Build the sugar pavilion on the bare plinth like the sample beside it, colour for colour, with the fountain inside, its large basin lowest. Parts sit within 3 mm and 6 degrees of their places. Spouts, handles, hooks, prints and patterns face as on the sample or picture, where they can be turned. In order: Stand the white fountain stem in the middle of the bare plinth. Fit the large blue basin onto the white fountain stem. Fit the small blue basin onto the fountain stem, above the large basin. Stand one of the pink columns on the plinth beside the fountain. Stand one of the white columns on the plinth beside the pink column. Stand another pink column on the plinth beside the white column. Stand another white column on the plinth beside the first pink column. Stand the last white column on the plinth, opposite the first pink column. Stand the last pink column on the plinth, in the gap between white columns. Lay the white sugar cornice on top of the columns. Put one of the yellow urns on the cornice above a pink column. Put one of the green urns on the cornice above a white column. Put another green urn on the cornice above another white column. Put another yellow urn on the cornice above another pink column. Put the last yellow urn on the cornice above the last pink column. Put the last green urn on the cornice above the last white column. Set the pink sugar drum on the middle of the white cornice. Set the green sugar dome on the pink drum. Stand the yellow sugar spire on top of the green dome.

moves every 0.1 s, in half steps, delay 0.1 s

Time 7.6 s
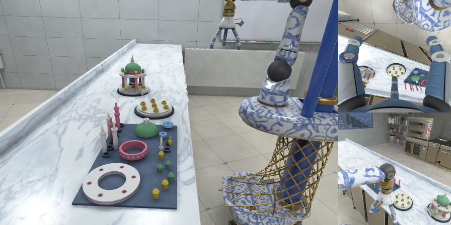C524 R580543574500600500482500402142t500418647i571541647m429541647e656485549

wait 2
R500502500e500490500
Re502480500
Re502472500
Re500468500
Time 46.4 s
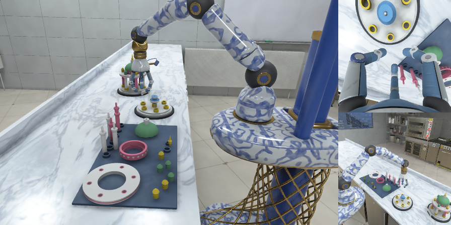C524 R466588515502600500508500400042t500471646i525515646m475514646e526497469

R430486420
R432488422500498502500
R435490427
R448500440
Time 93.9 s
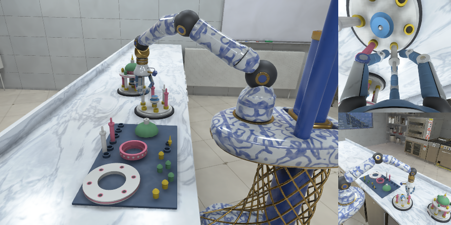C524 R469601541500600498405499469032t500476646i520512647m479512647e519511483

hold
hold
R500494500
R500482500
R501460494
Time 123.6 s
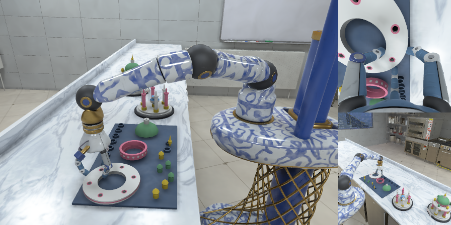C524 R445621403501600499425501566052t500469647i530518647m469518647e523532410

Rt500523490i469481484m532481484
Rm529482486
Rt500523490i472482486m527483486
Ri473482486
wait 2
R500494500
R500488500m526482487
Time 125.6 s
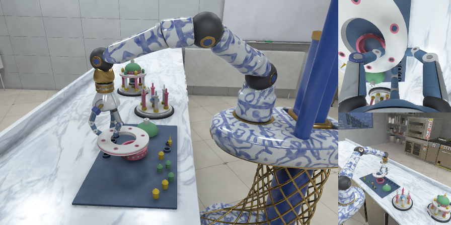C524 R450598436501600498418502557047t500468646i527516646m473516646e526509423

R518476607499490496500
R517474609501490496500e492480545
R515474609500490498500e492484545
R516476607498490498500e491486551
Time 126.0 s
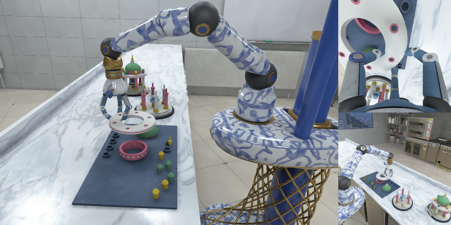C524 R454593459503600498414504551047t500468646i527516646m473516646e524504433

R517474609498490498500m524481487e488490555
R517476609499490496500
R517476609501490496500
R515474609500490498500i476481487
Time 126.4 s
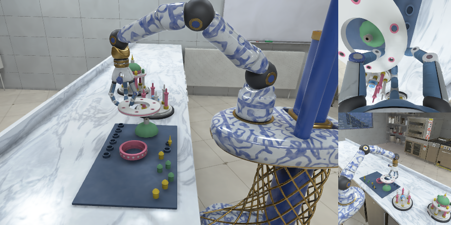C524 R458589482504600497410505544047t500468646i527516646m472515646e522502445

R517474609500490498500
R518474607498488498500
R516476607499488496500
R516476607501490496500e487520565
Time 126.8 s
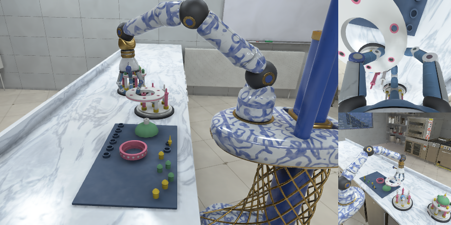C524 R461583505505600497407506536048t500467646i527515646m472515646e520503460

R518476607500490498500e489522565
R518478607500490498500
R516486603500492498500
R514500593500494498500i477480487m524482488
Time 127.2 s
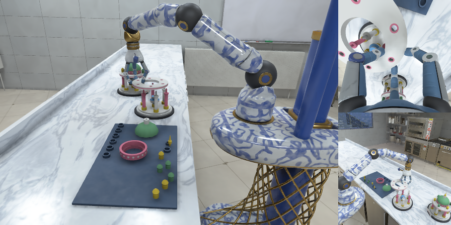C524 R465579528507600497405507529048t500467646i527515646m472515646e518508475

R509520564500494498500
R505538535
R502538512500498498500
R501524504500498498500
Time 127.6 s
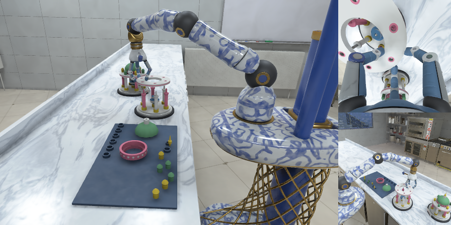C524 R467584540508600497404508526048t500467647i527514646m473515646e517514482

R502510500
Rt500526489m522482488
hold
hold
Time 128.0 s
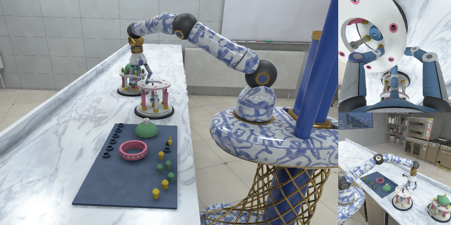C524 R467587540508600497404508525048t500467647i527514646m472515646e517514482

hold
Ri477481488
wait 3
R502502498500500500500
R504504499i478481488m521481488
R506502499500502500500
R506504499
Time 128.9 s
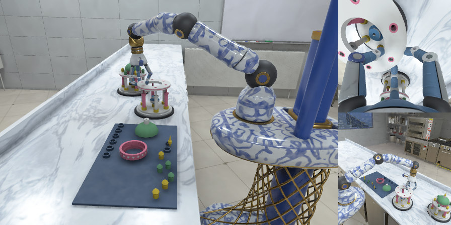C524 R467588540507600498404508525048t500467647i527514646m472515646e517513481

R502506498
R500508498
R500508500
R502508500
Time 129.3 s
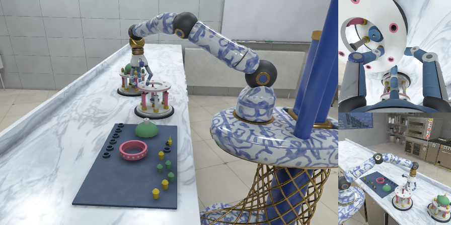C524 R467589540507600498404507526048t500467647i527514646m472514646e517513481

R502508500
R500508500
R500508500500500500500
R502508500t500527488i479481489m521481489
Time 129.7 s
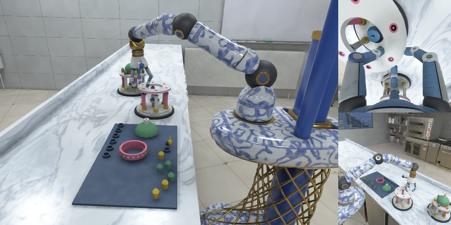C524 R467592540507600498404507526048t500467647i527514646m472514646e517514481

R502506498
R500508498
R500508500
R502506500
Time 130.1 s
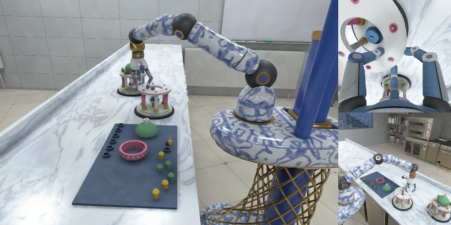C524 R467594540506600498404507526048t500466647i528514646m472514646e516515481

R502504500
hold
hold
R500502500500500500500t500514495i489490496m511490496
Rt500501500i499500500m501500500
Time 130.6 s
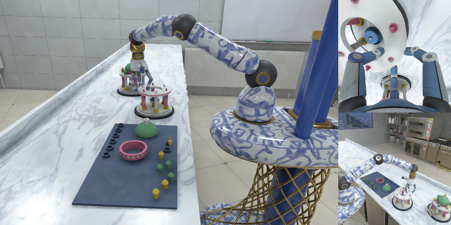C524 R468595540506600498404507526048t500466647i528514646m472514646e516515481

Rt500499500i501501500m499501500
Rt500499500i501501500m499501500
Rt500499500i502501500m499501500
Rt500498500i502501500m498501500
Ri502501500m498501500
hold
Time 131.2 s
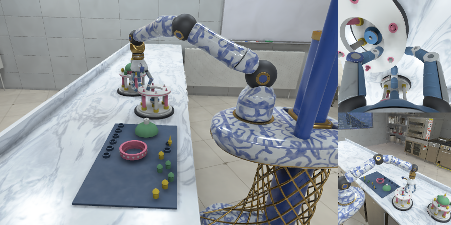C524 R468595540506600498404507526056t500462647i531516646m469516646e516515481

R500494500i502501500m499501500
R500484500500500502500i501502500m499501500e503494492
R502472500501500506500t500501500m499502501e506484489
R502464500501500508500
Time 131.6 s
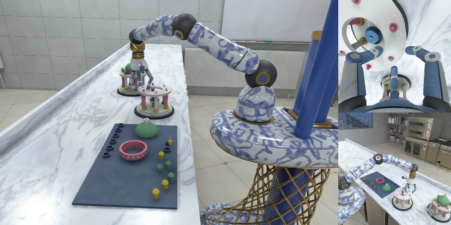C524 R467592540504600498404505526058t500462647i532518646m468518646e517513480

R502464500501500506500i501501501
R500474500501500504500
R500484498
hold
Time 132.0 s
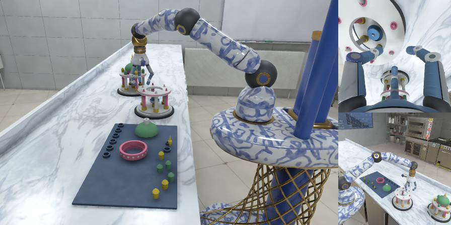C524 R468586540501600499403501526060t500463647i533519647m467519647e519509479

R500498500
hold
hold
R500488498t500506500i494497500m505497500
R503476492t500512500i489494500m510494500
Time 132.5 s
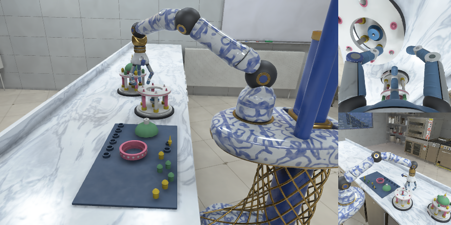C524 R468586540501600499403501526059t500463647i533519647m467519647e519509479

R508470471t500513500i489494500m511494500
R514476443t500504499i496498499m504498499
R519490418t500511496i486492494m514492494
R525508405500498500500t500503500i497498500m503498500
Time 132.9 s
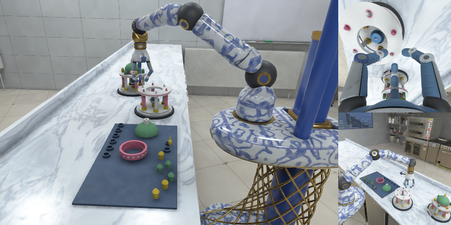C524 R469581532501600499403501526036t500475646i523513646m477513646e523501470

R528518399t500508498i491495497m509495497e529456423
R526520397t500497501i503502502m497502502e530464427
R526520397t500497501e533468434
R526520399
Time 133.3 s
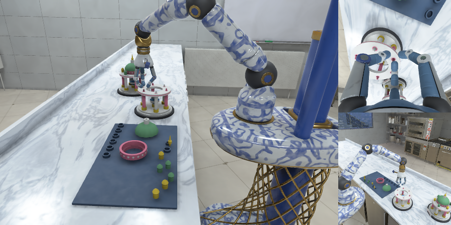C524 R475585510500600499403500525023t500480645i517510645m483510645e530492454

R526520399500498500500m498501501
R526520397
R526518397
R526518401
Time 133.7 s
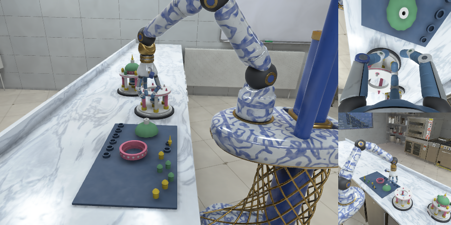C524 R480589488500600500403500524029t500477646i519511646m480511646e539487444

R526520399e535488454
R526520399e533492454
R526520399498498500500e534494458
R524520398
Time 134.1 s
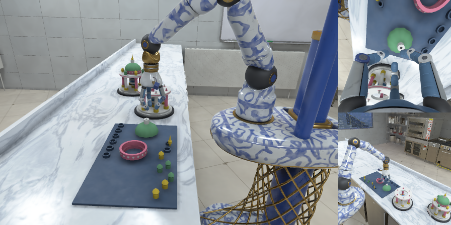C524 R486593467500600500403500524029t500477646i519511646m480511646e547484434

R524520398
R526518399
R526520399500498500500
R526522401
